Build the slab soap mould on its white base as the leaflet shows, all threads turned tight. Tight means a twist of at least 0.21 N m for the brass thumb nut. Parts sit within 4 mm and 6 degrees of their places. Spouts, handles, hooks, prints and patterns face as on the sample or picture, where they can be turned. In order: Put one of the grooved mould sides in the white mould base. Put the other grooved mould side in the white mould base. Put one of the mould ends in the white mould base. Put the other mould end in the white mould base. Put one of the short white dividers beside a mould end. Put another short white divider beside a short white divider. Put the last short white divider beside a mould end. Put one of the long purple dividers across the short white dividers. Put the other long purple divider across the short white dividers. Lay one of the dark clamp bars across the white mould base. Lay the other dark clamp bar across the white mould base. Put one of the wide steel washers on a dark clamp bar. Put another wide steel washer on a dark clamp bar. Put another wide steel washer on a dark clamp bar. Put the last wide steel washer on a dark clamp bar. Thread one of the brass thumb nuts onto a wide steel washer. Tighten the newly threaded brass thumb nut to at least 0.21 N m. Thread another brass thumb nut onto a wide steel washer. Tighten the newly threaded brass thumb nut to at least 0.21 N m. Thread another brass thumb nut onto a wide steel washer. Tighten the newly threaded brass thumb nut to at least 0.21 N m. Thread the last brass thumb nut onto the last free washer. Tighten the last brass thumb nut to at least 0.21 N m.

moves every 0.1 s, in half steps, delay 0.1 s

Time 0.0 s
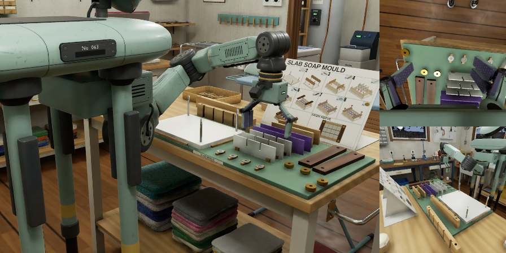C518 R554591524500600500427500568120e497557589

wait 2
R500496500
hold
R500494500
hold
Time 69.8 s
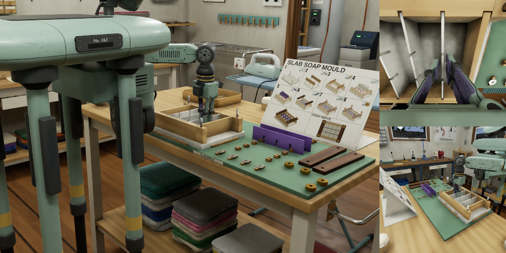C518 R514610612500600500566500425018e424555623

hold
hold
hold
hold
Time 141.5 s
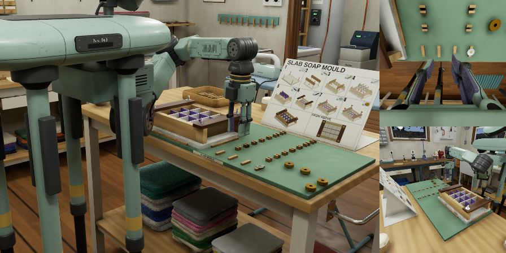C518 R539600551499600501566501425040e487551622

R563566433
R541544457
R523524479
R509510494
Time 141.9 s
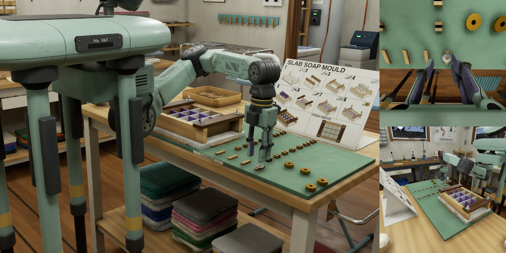C518 R552613537499600501566501425040e506556614

hold
hold
hold
hold
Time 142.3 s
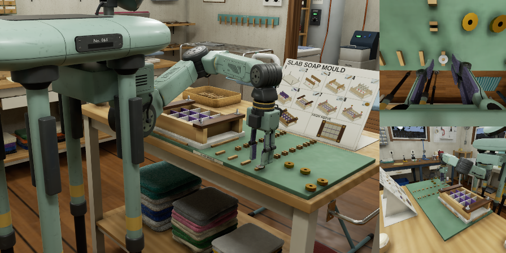C518 R553614536500600500566500425040e507556614

R502504501
R503510499
R503518499
R502524501
R502522501500498500500
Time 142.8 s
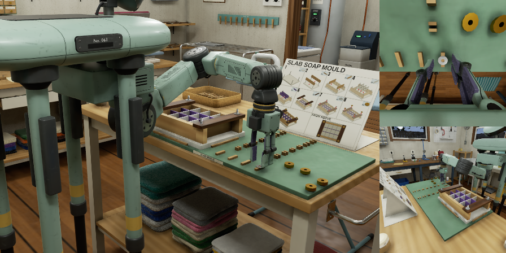C518 R553616536500600500566500425040e507557614

R500514500498496499473
R500506500498498499500
R500502500500502500500
R500500500
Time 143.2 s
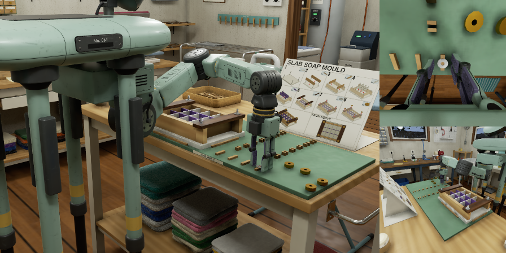C518 R553619536500600500567500426035e507559614

hold
hold
hold
hold
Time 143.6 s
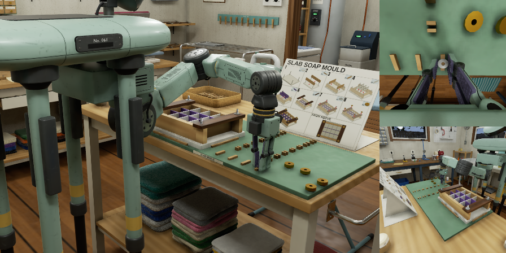C518 R553619536500600500567500425021e508559614

R500494500
R496484502
R488462511
R475440525
